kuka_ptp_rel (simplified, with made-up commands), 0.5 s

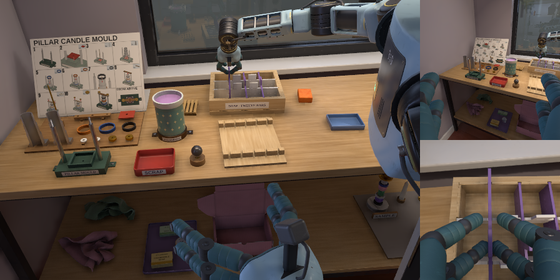R joints 68 57 -77 61 -134 75 -4, 569 -584 135, 16 -55 -82, -96 -27 0, 15, tips 19 -15 131, 19 16 131, -19 8 129, -19 -8 129. L joints -28 19 67 129 124 -86 36, 315 357 349, 70 -71 -8, -72 -70 -3, 112, tips 19 66 131, 19 -66 131, -19 -66 131, -19 66 131. Torso joints 741. Base. Camera 236 647 677, 27 -78 -57, -95 -30 -5

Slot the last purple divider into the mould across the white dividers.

R: PTP_REL {A1 -0.33, A2 -0.75, A3 0.30, A4 -2.04, A5 1.10, A6 -0.96, A7 -1.23}
R: GRIP(15.1)
